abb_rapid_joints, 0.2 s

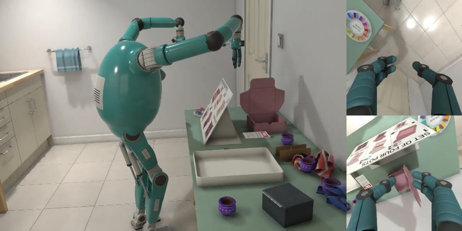R joints 98 74 -65 86 102 -104 -4, 502 -318 361, 0 0 -100, 76 65 -1, 34, tips 0 -26 145, 12 25 146, -12 25 146. L joints 126 76 -108 86 -62 87 133, 500 328 359, 0 0 -100, -24 97 0, 34, tips 0 26 145, 12 -25 147, -12 -25 147. Torso joints 472. Base. Camera -625 -1777 660, 42 86 -30, 89 -46 -7
T_ROB_R: MoveAbsJ [98.4,73.6,-65.1,86.2,101.7,-103.7,-4.0], vmax, fine, tool0;
T_ROB_R: g_MoveTo 34.0;
T_ROB_R: Set_thumb [0.0,-26.2,145.4];
T_ROB_R: Set_index [11.5,24.9,146.3];
T_ROB_R: Set_middle [-11.5,24.9,146.3];
T_ROB_L: MoveAbsJ [126.1,75.8,-108.3,86.2,-62.5,86.6,133.2], vmax, fine, tool0;
T_ROB_L: g_MoveTo 34.4;
T_ROB_L: Set_thumb [0.0,26.4,145.4];
T_ROB_L: Set_index [11.5,-24.9,146.9];
T_ROB_L: Set_middle [-11.5,-25.5,146.7];
Set_torso [471.8];
Set_base [0.0,0.0,0.0];

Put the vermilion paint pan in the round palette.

Stop;
